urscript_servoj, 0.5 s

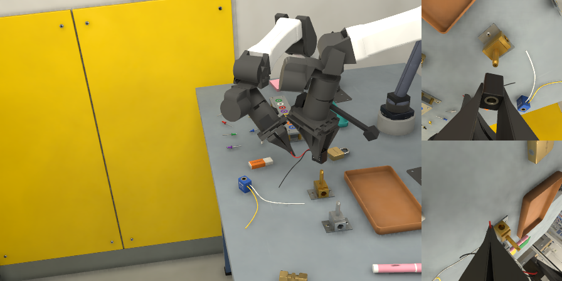R joints 41 57 42 74 45 -32, 352 95 901, -41 58 -71, -85 6 53, 0. L joints 18 -1 107 63 79 -42, 329 210 962, 13 -24 -96, 88 48 0, 22. Camera 773 1131 1607, -17 -84 -51, -97 25 -8
servoj([0.7231, 1.0005, 0.7376, 1.2950, 0.7923, -0.5648]) # right
rq_move(255) # right
servoj([0.3120, -0.0245, 1.8682, 1.0933, 1.3780, -0.7416]) # left
rq_move(182) # left

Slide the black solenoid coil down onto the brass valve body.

servoj([0.7327, 1.0163, 0.7136, 1.2885, 0.7923, -0.5518]) # right
servoj([0.2959, -0.0356, 1.9074, 1.0645, 1.3772, -0.7594]) # left
rq_move(216) # left
